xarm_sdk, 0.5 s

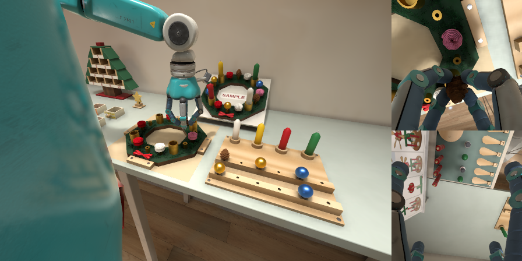R 521 -255 407, 0 0 -100, 0 100 0, 126, tips 0 -73 123, 72 0 123, 0 72 123, -72 0 123. L 326 436 96, 0 1 -100, 83 -55 -1, 20, tips 0 16 122, 16 0 123, 0 -17 123, -17 0 123. Base. Head 57 31. Camera 126 75 314, 47 72 -51, 83 -55 0
right.set_servo_cartesian([520.5, -255.2, 406.5, 180.0, 0.0, -180.0])
right.set_gripper_position(850)
right.move_thumb(0.0, -72.6, 123.2)
right.move_index(72.4, 0.0, 123.3)
right.move_middle(0.0, 72.4, 123.3)
right.move_ring(-72.4, 0.0, 123.3)
left.set_servo_cartesian([325.8, 436.2, 95.8, -179.5, -0.3, 56.6])
left.set_gripper_position(132)
left.move_thumb(0.0, 16.2, 122.3)
left.move_index(16.1, 0.0, 122.6)
left.move_middle(0.0, -16.9, 122.9)
left.move_ring(-16.9, 0.0, 122.7)
base.move(0.0, 0.0, 0.0)
head.move(56.6, 30.9)

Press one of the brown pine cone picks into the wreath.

right.set_servo_cartesian([520.7, -255.3, 406.5, 180.0, 0.0, -180.0])
right.move_thumb(0.0, -72.5, 123.2)
right.move_index(72.3, 0.0, 123.3)
right.move_middle(0.0, 72.3, 123.3)
left.set_servo_cartesian([325.3, 435.2, 51.6, -179.5, -0.3, 56.6])
left.set_gripper_position(35)
left.move_thumb(0.0, 4.5, 116.4)
left.move_index(-1.6, 0.0, 112.9)
left.move_middle(0.0, 1.2, 113.8)
left.move_ring(1.0, 0.0, 113.0)
